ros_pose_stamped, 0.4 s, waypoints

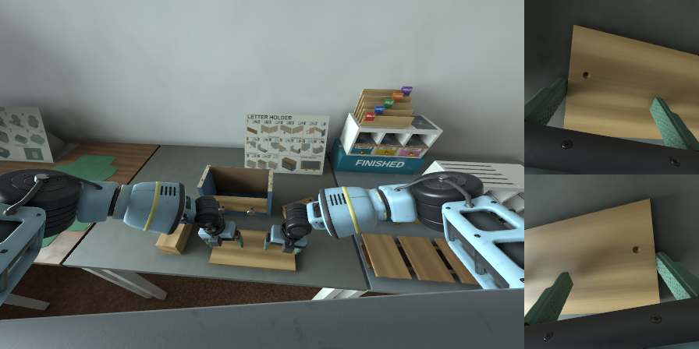R 383 -87 785, 3 15 -99, -13 -98 -15, 102. L 410 113 787, -3 -14 -99, -12 -98 14, 102. Base. Head -3 45. Camera 123 -4 1424, 71 -4 -70, -5 -100 0
right_pose: {position: {x: 0.3829, y: -0.0875, z: 0.7855}, orientation: {x: -0.995, y: 0.067, z: -0.009, w: 0.075}}
right_gripper: {position: 0.1022}
left_pose: {position: {x: 0.4099, y: 0.1126, z: 0.7869}, orientation: {x: 0.995, y: -0.063, z: -0.009, w: 0.072}}
left_gripper: {position: 0.1022}
base: {forward: 0.0000, left: 0.0000, turn_left: 0.000}
head: {pan: -0.052, tilt: 0.778}

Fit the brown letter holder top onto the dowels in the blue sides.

right_pose: {position: {x: 0.3839, y: -0.0775, z: 0.8545}, orientation: {x: -0.993, y: 0.065, z: -0.011, w: 0.096}}
right_gripper: {position: 0.0998}
left_pose: {position: {x: 0.4090, y: 0.1034, z: 0.8555}, orientation: {x: 0.994, y: -0.065, z: -0.008, w: 0.091}}
left_gripper: {position: 0.0998}
